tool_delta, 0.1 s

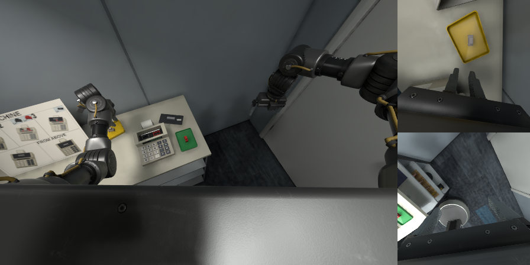R 316 613 442, 0 100 0, 100 0 -1, 110. L -450 681 433, -1 100 1, 5 -1 100, 24. Camera 1603, 0 88 48, 100 0 0

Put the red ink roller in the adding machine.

R500500500 L444495500501500524503
